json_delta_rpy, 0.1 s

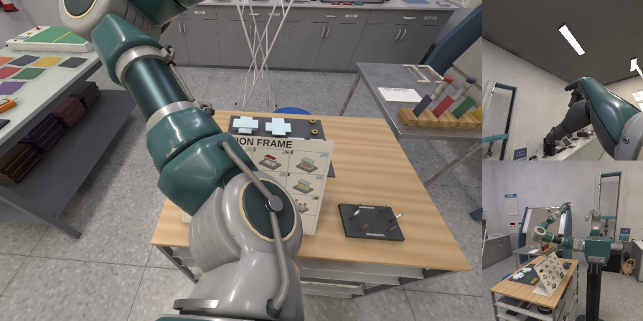R -210 -318 754, -94 33 -2, 14 45 88, 72, tips 15 -12 123, 15 105 124, 6 44 75, -10 40 66, -21 39 60. Base. Head -86 50. Camera 56 -82 639, 5 -64 -77, -100 -7 0

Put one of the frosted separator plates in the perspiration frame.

{"arm": {"position": {"x": -4.3, "y": -7.8, "z": -3.4}, "rotation": {"roll": 1.1, "pitch": -1.0, "yaw": 1.6}}}
